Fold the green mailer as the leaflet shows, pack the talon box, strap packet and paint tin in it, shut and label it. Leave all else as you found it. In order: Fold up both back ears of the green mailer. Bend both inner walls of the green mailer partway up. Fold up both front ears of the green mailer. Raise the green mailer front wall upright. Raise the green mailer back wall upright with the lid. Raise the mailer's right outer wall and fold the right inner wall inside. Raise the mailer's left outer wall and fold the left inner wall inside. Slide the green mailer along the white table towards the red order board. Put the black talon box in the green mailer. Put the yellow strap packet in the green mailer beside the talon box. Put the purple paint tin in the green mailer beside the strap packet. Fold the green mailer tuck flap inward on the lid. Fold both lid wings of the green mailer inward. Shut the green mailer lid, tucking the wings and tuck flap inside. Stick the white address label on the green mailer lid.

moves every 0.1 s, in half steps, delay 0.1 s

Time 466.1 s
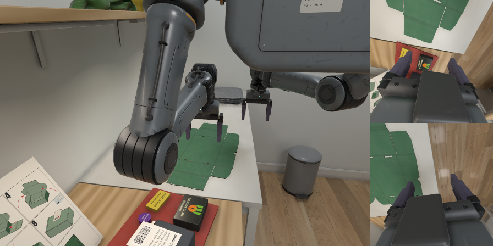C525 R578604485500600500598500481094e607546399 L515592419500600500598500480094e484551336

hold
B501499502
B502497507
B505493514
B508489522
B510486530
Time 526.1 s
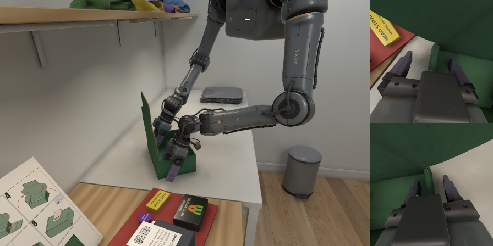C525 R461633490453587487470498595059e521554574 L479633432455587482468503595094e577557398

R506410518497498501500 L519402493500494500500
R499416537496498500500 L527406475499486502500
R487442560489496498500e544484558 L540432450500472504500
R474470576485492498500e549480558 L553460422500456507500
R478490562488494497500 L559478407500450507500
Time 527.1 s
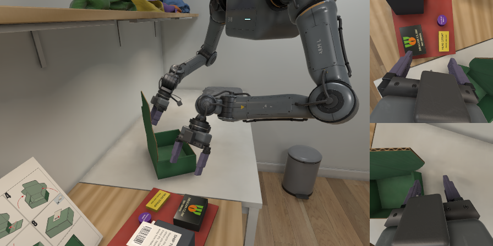C525 R458614505456586476465508593059e532549591 L499610401468587463421498561094e591547380

L511508432517468487500
L513514433521468485500
L509528440520472487500
L506558452514480490500
L504564467509486494500
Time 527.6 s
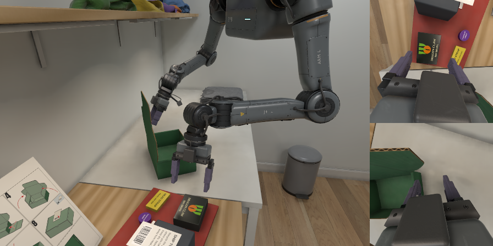C525 R457614505456586476465508593059e532549591 L503618383490596474407500536094e596560413

L501536487
L498508496
hold
hold
hold
hold
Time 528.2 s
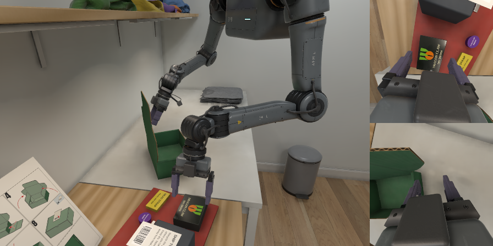C525 R457614505456586476465508593059e532549591 L503622381492597476406500533094e594561416

L499500502
hold
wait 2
L502524501
L503548502
L503560502
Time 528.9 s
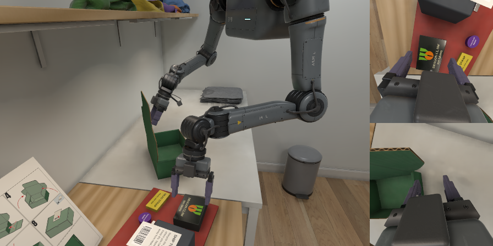C525 R457614505456586476465508593059e532549591 L503626382492597476406500533094e593561418

L500558500
L500544500
L500524500
L500510500
hold
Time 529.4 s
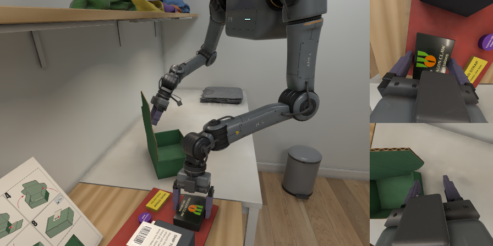C525 R458614505456586476465508593059e532549591 L503637382492597476406500533094e591562422

hold
hold
hold
L501500498
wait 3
L500500500500500500497
hold
hold
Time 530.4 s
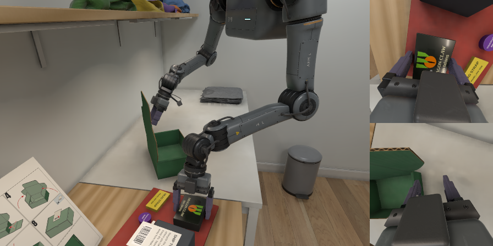C525 R457614505456586476465508593059e532549591 L503637382491597476406500533094e591562422

hold
L500500500500500500497
hold
L500500500500500500497
hold
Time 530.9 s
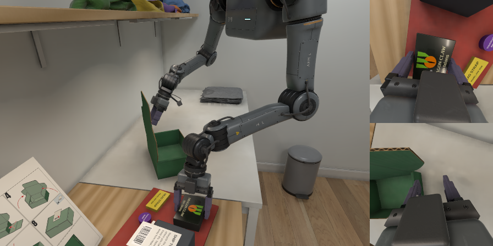C525 R457614505456586476465508593059e532549591 L503637382491597476406500533085e591562422

L500500500500500500497
hold
L500500500500500500497
hold
L500500500500500500497
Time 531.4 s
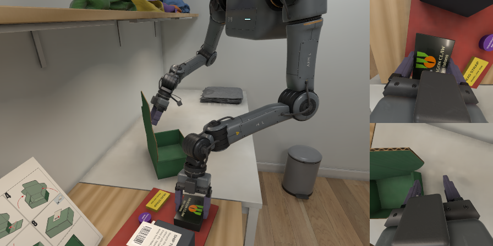C525 R457614505456586476465508593059e532549591 L503637382491597476406500533079e591562422

hold
L500474500
L500428500
L498396503
L499390513
L497408536493508503500
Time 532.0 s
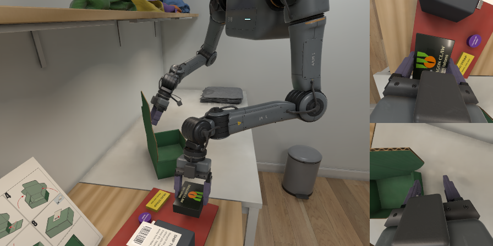C525 R457614505456586476465508593059e532549591 L503618383491597475406500533079e595560414

L490442566483520508500
L488472589478528510500
L486488595480528509500e465448370
L485496592486528508500e439454401
L481500599494530501500e434482462
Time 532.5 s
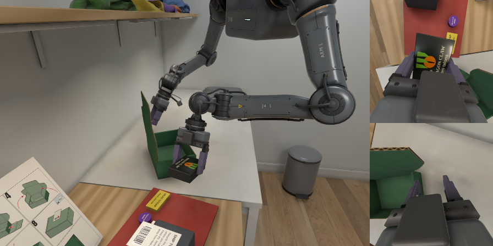C525 R458615505456586476465508593059e532549591 L500609405477590463416500554079e589548382

L471502609503532495500e448514520
L464502616507532493500e459534552
L463502613507532493500e461536563
L462500608507534493500e461534567
L462500611508534491500e461530575
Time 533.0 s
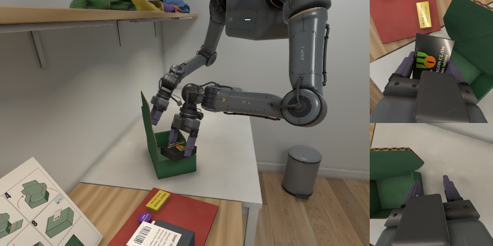C525 R457614505455586476465508593059e532549591 L491610435473593475436502577079e576555393

L463502613507532493500e462526580
L462502611507532493500e464522581
L464506607507534493500
L465514606507534493500
L475546579504524493500
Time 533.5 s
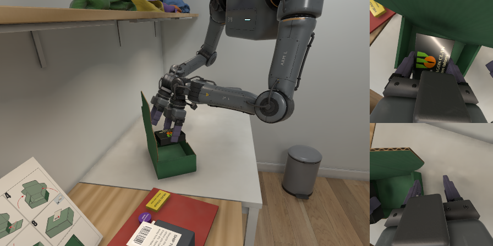C525 R458614505456586476465508593059e532549591 L482612462474596488461501592079e568560411

L484582549502514497500
L495604520
L498606503
L501580498
L502544497
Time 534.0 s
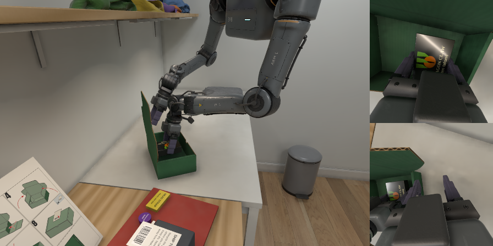C525 R457614505456586476465508593059e532549591 L478636472476597491470501595079e562560424

L500518496
hold
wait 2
L501500498500500500510
hold
L500500500
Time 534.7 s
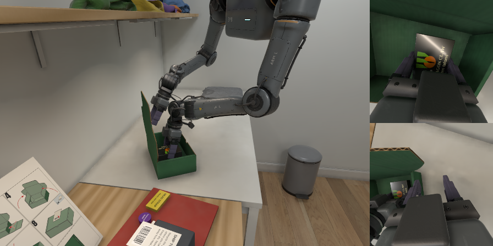C525 R458614505456586476465508593059e532549591 L478639471476597492469501595079e562560424

hold
hold
hold
L500480500
L500436500
